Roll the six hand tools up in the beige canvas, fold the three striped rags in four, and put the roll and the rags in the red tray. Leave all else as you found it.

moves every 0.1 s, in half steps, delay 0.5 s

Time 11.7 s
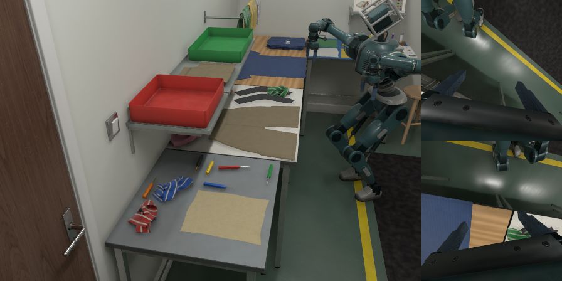C531 R665728914500600500518500402110e701686978 L713731760500600500517500402110e782682731

hold
R495502495
R483504490500502500496
R470510480500506500500
R459514473500508500497
R449514468500508500500
R444516463500508500497
R440518461500510500500
R440518463500510502497e461488453
R442518463500508502500e463490453
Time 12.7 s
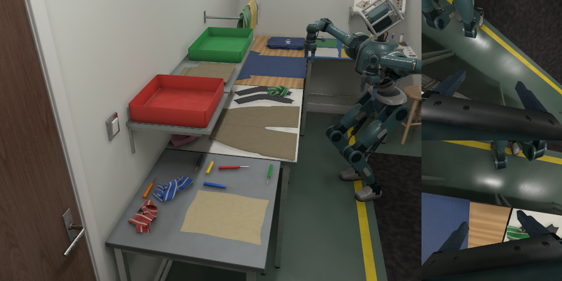C531 R660730911500600500515500401103e698685975 L713731760500600500517500402110e782682731

R442518463500508502497e463496451
R440518461500510500500
R440518461500510500497
R442516463498510502500
R447516468498508502500
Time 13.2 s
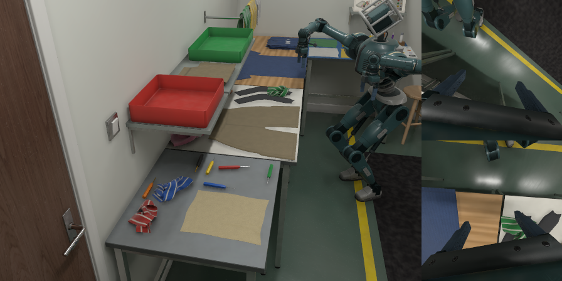C531 R644734901500600500506500400097e687682964 L713731760500600500517500402110e782682731

R459512473500506502500
R470508480500504502500
R483506488500504500500
R493502495500502500500
hold
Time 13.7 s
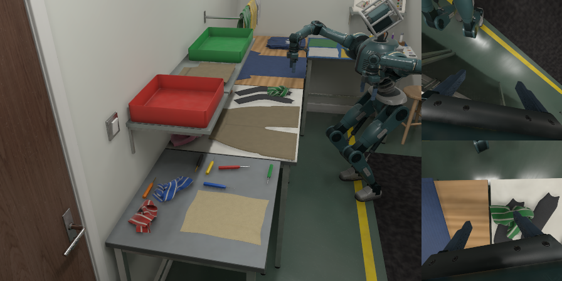C531 R628739891500600500497500400091e677683949 L713731760500600500517500402110e782682731

hold
R500502500500506500497
R498504498500514500496
R499506494500520500500
R497506492500526500500
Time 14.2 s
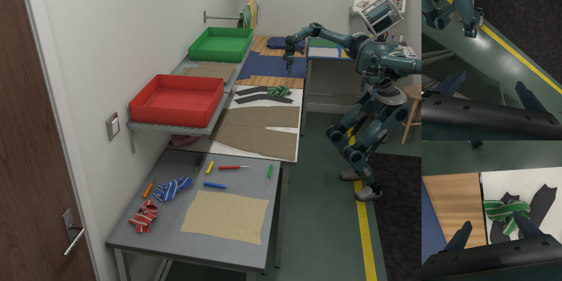C531 R622741887500600500494500400091e673684942 L713731760500600500517500402110e782682731

R495508491500532500500e497496490
R495508489500536500495e497494488
R495506489500536500500e497496488
R495508489500536500500
R495508489500536500500
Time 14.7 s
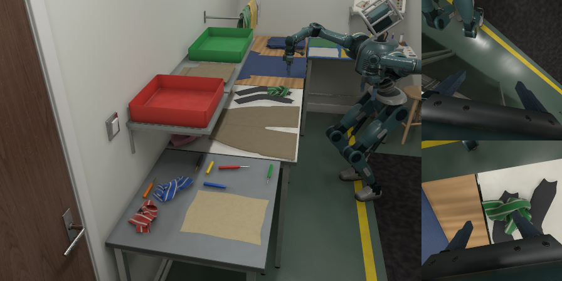C531 R622742886500600500482500402087e672684941 L713731760500600500517500402110e782682731

R497508490500536500495
R497508490500536500500
R495510489500536500497
R495510489500536500500
R495508489500536500500
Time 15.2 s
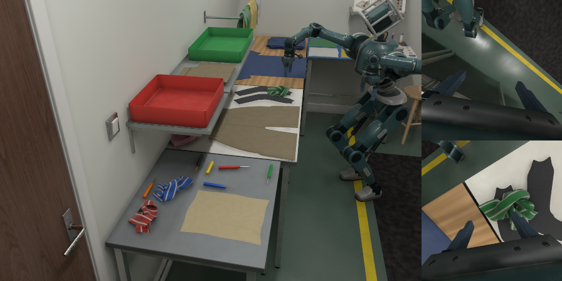C531 R620744883500600500451500413082e672684938 L713731760500600500517500402110e782682731

R495508489500536502500
R495508489500536502495
R497508490500534500500
R495508489500536500500
R495508489500536500500
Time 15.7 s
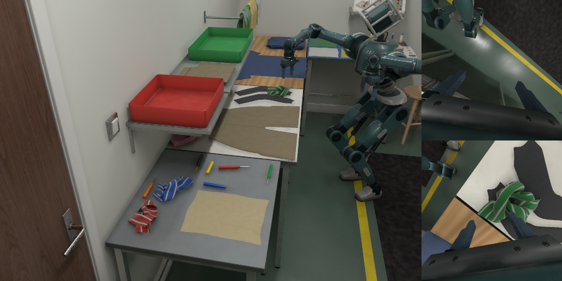C531 R619746880500600500424500435074e670684935 L713731760500600500517500402110e782682731

R495508489500536500495e498494484
R495508489500536500500
R495508489500536500500
R495510489500536500500
R497512490500534500496
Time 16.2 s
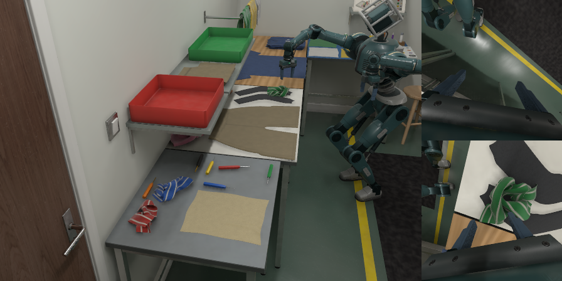C531 R618748877500600500406500465069e669685931 L713731760500600500517500402110e782682731

R497524492500532500500
R497540494498526500500
R498556496
R500562498500504502500
R500552498
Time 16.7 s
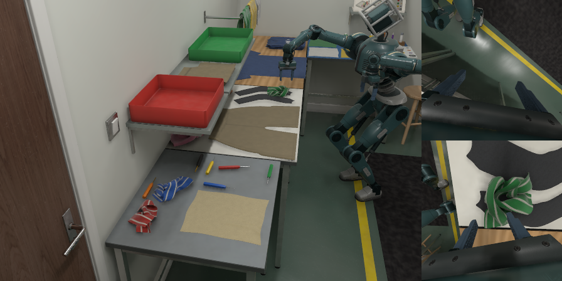C531 R617751874500600500400500499060e669685927 L713731760500600500517500402110e782682731

R500538500
R500518500
R500506500
hold
hold
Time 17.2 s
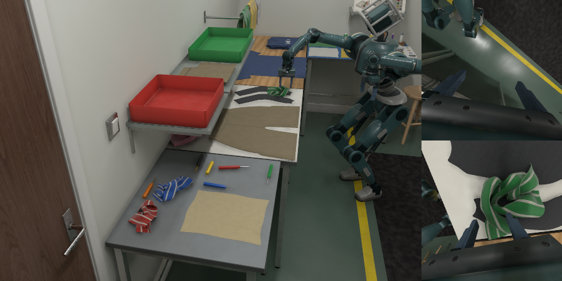C531 R616764873500600500401500515060e667690926 L713731760500600500517500402110e782682731

R500500500500500500460
R500500500500500500460
R500498500500500500460
R500498500500500500460
R500500500500500500461
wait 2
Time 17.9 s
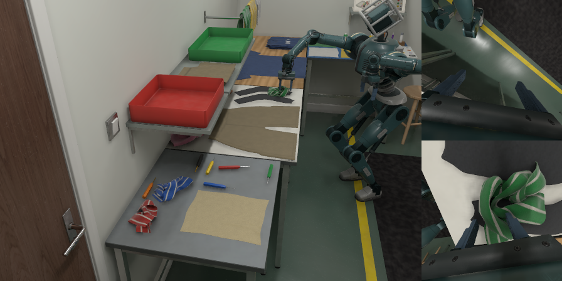C531 R616768873499600500401499515056e666693925 L713731760500600500517500402110e782682731

hold
hold
hold
hold
hold
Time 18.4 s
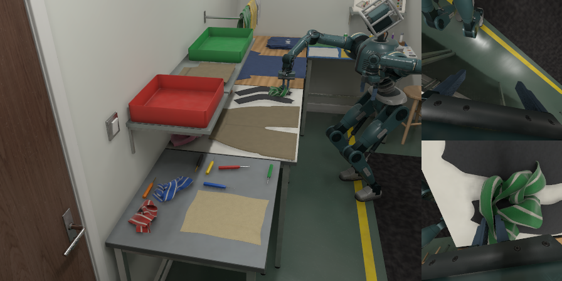C531 R616768873499600500401499515011e666692925 L713731760500600500517500402110e782682731

hold
hold
R500492500
R500482500
R502474500
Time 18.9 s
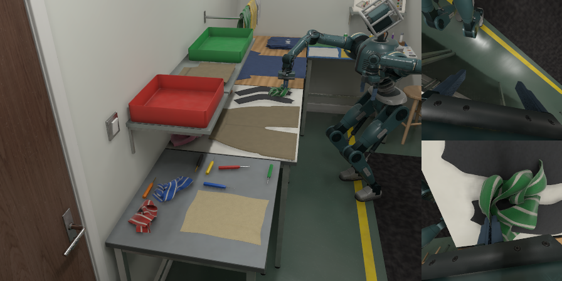C531 R616768873499600500401499515002e666693925 L713731760500600500517500402110e782682731

R502470500
R502464500
R502460498
R502460498
R500460500
R502460500e506476499
R502460498
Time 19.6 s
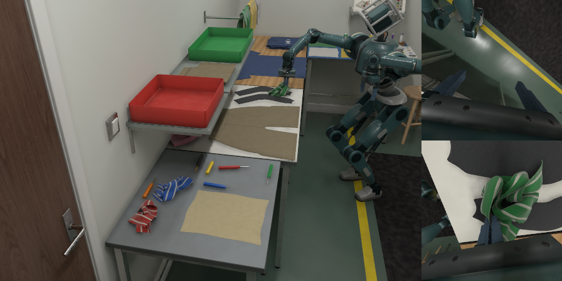C531 R616762873499600500401499515002e667690926 L713731760500600500517500402110e782682731

R502464498
R500468500
R500476500
R500482500
R500490500
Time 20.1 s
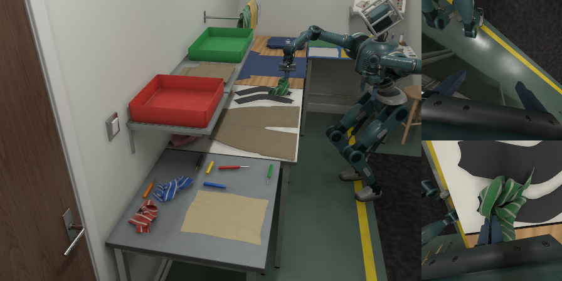C531 R617751873499600500401499515002e668684926 L713731760500600500517500402110e782682731

hold
hold
hold
hold
hold
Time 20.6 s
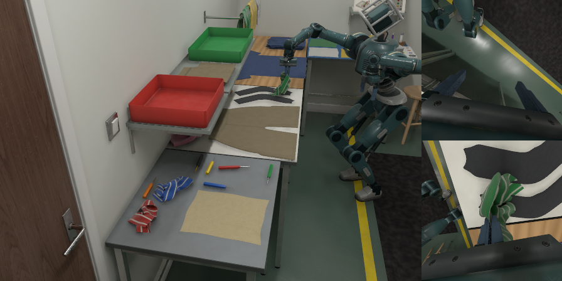C531 R617743873499600500401499515002e670681926 L713731760500600500517500402110e782682731

hold
hold
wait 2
R502486500
R504468500
R506452503
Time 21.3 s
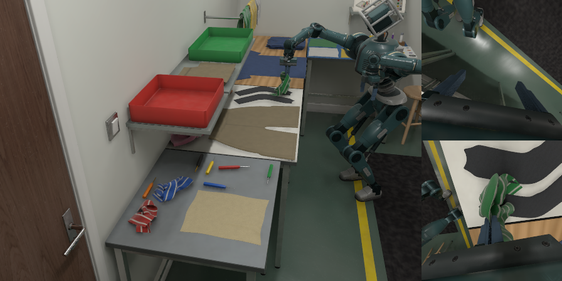C531 R617743873499600500401499515002e670681926 L713731760500600500517500402110e782682731

R505440505
R507428505
R509422505
R515426506502494498500
R520438504502490498500
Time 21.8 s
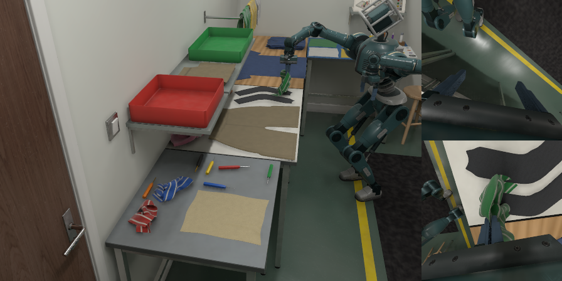C531 R618739873499600500401499515002e670679926 L713731760500600500517500402110e782682731

R526458505500482500500e515474512
R532480506500472500500
R534492506500468500500
R534496506500470500500
R536496504500470498500
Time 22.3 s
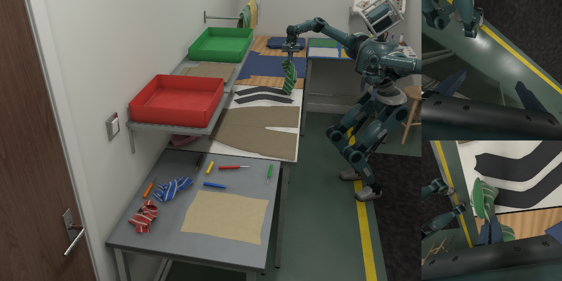C531 R621719874500600500401500512002e673672927 L713731760500600500517500402110e782682731

R536496504500468498500
R534494506500468500500
R536494506500468500500
R536496504500470498500
R536496504500470498500
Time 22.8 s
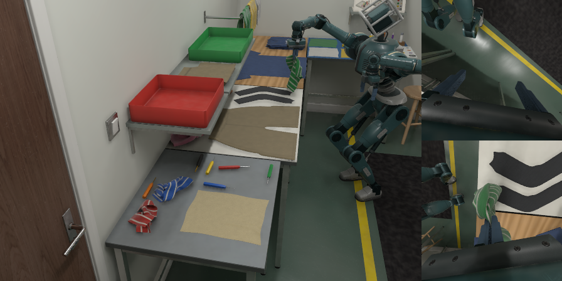C531 R630714875499600500401499486002e677668933 L713731760500600500517500402110e782682731

R536496506500470500500
R536494506500470500500e512494519
R534494504500468498500
R534496504500468498500
R534496506500470500500
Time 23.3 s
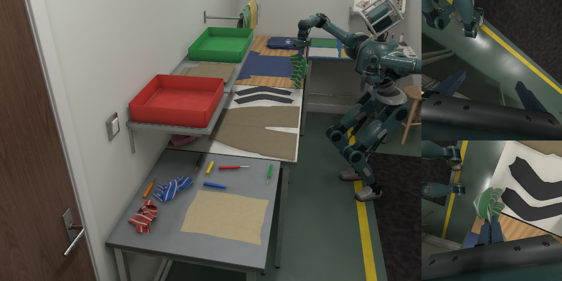C531 R639713877500600500410500457002e679668939 L713731760500600500517500402110e782682731

R534494506500470500500
R532494504500472498500
R530496503500474498500
R524498503500480500500
R516498502500486500500
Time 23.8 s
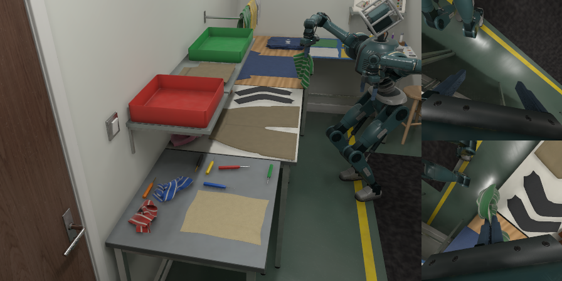C531 R649712878500600500426500433002e681667944 L713731760500600500517500402110e782682731

hold
R502500500
hold
hold
hold
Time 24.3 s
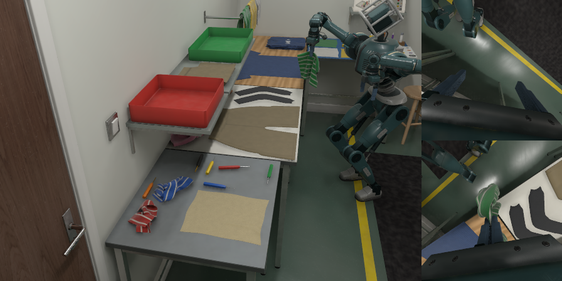C531 R657711879500600500444500417002e683668948 L713731760500600500517500402110e782682731

hold
hold
hold
hold
hold
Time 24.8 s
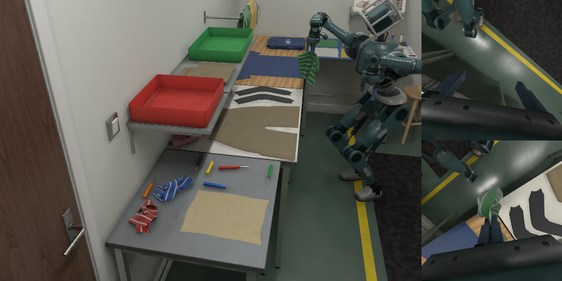C531 R657711879500600500445500416002e683668948 L713731760500600500517500402110e782682731

B500501500
B501503499
B501504499
B502505499
B502507499
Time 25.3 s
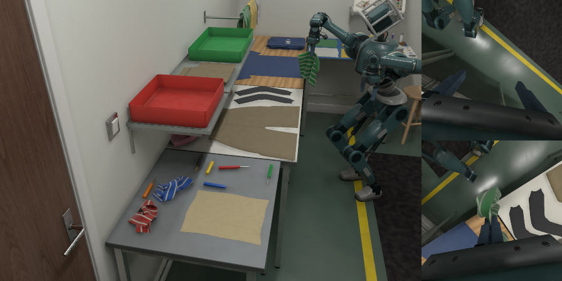C531 R657711879500600500445500416002e683668948 L713731760500600500517500402110e782682731

B502508499
B502509499
B503510498
B504511497
B504512498
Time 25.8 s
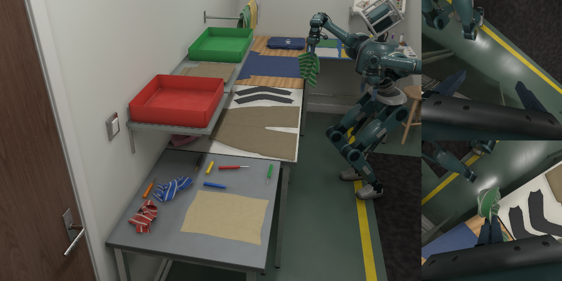C531 R657711878500600500445500417002e683668947 L712731758500600500517500401110e781682729

B504513498
B504514497
B504516497
B505517497
B505518497
